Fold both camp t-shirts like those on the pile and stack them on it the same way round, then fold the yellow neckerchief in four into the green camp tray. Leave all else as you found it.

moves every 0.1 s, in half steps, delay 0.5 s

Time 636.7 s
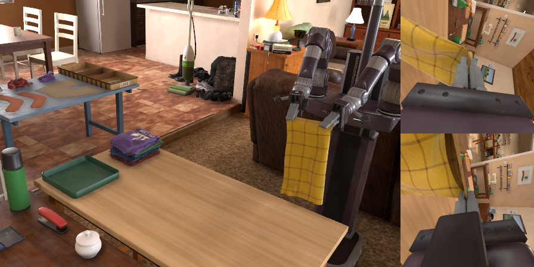C524 R589632587461534414479406472006e635572687 L616634569431535437479406471007e698574645

hold
B501498500
B502495500
L498498501 B504490500
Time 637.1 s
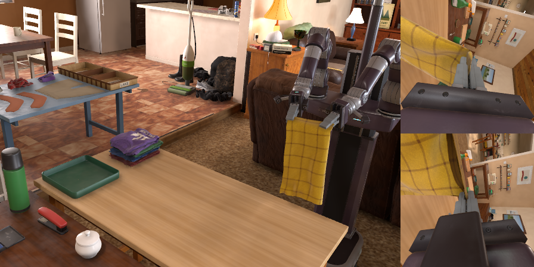C524 R589633587462535414478407472006e635572687 L616634569431535437479406471007e698574645

B506485500
B508480500
B510475500
B512471500
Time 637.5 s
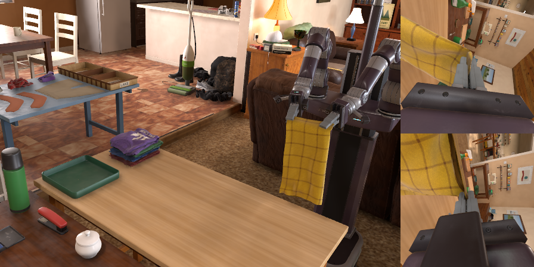C524 R589632587461535414479406472006e635572687 L616634569431534437480406471007e698574645

B513467501
B515463501
B517458500
B518454500
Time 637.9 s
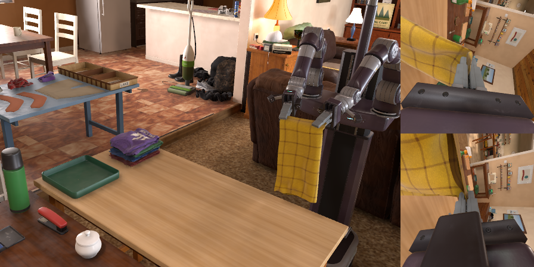C524 R579633589461535415479407472006e625572689 L606634571431535437480406471007e688574647

B520451500
B521448501
B522445501
B523442500
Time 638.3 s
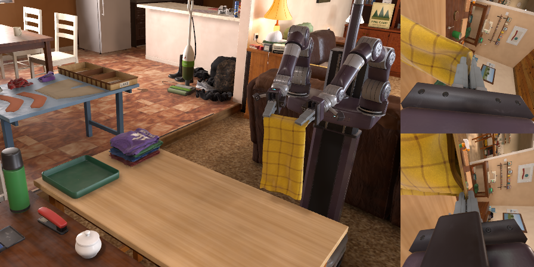C524 R565633593462535415479407472006e613572692 L592633575431534437480406471007e677574650

B525440500
B526438501
B526435501
B526434501
